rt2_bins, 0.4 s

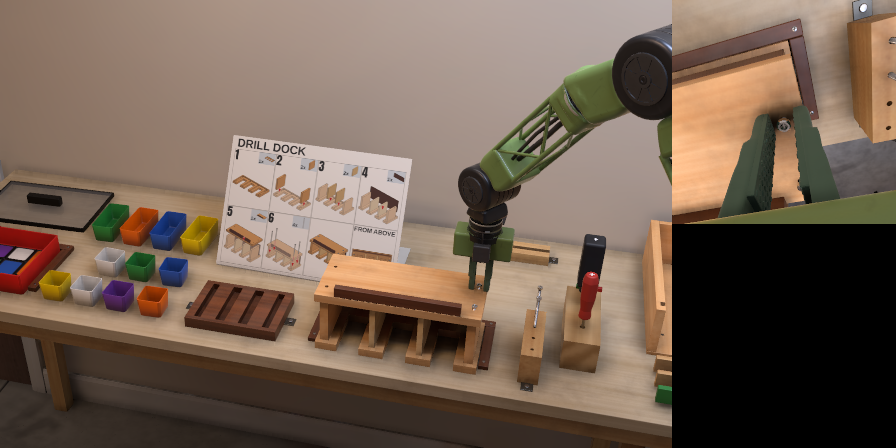R 820 24 134, 0 0 -100, -76 -65 0, 18. Base. Camera -249 1138 1224, 69 -49 -53, -58 -82 1

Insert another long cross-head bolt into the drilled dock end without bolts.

0 128 129 132 128 128 128 197 128 128 128
